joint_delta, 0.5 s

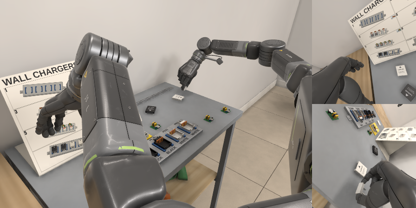R joints 109 69 -109 61 136 -72 -102, 536 -491 42, 27 -5 -96, 18 98 0, 15, tips 15 24 124, 15 64 125, 7 44 67, -10 40 59, -21 40 54. L joints 115 50 -85 97 77 -82 48, 568 237 209, 0 0 -100, -100 0 0, 96, tips 15 12 123, 21 -106 124, 4 -106 125, -13 -107 122, -28 -104 102. Torso joints 208. Base. Camera 232 551 525, 35 -80 -48, -91 -42 3

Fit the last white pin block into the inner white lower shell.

R585555482813399646772485t501507499i501492498m500500498r499502498l500501499 L500500500499500500500500 B500500500
